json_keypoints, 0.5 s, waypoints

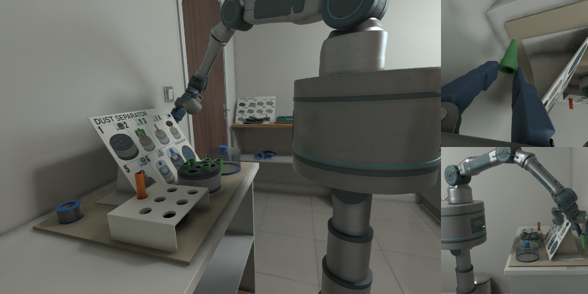R 767 50 1043, 18 61 -77, -97 22 -5, 30. Base. Camera -93 702 1177, 63 -74 -23, -77 -64 -6
{"arm": {"points": [746.1, -23.5, 1135.1, 791.9, 44.5, 1043.9, 742.7, 55.5, 1041.3]}, "base": [0.0, 0.0, 0.000]}

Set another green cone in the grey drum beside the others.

{"arm": {"points": [723.3, 40.6, 1297.2, 785.2, 85.0, 1201.8, 746.3, 106.4, 1197.0]}}
